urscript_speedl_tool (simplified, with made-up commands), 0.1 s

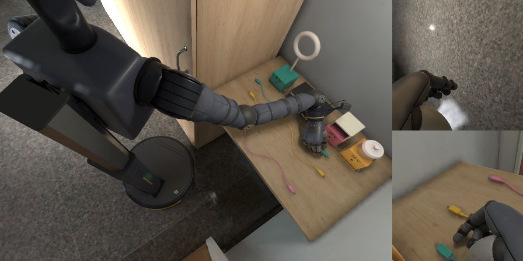R 532 782 256, 57 72 -39, -56 -1 -83, 13, tips 15 27 124, 15 66 126, 6 44 75, -10 40 66, -21 39 60. L -475 1008 536, -37 77 -51, 43 -35 -83, 96, tips 15 12 123, 21 -106 124, 4 -106 125, -13 -107 122, -28 -104 102. Base. Camera 1648, 0 92 40, 100 0 0

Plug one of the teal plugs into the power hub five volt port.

right: speedl(in_tool([-0.004, 0.006, 0.050, 0.00, 0.00, 0.00]), a=5)
right: rq_move(220)
right: set_thumb([0.000, 0.000, 0.000])
right: set_index([0.000, 0.000, 0.000])
right: set_middle([0.000, 0.000, 0.000])
right: set_ring([0.000, 0.000, 0.000])
right: set_little([0.000, 0.000, 0.000])
left: speedl(in_tool([0.000, 0.000, 0.000, 0.00, 0.00, 0.00]), a=5)
left: rq_move(0)
left: set_thumb([0.000, 0.000, 0.000])
left: set_index([0.000, 0.000, 0.000])
left: set_middle([0.000, 0.000, 0.000])
left: set_ring([0.000, 0.000, 0.000])
left: set_little([0.000, 0.000, 0.000])
set_base([0.000, 0.000, 0.00])
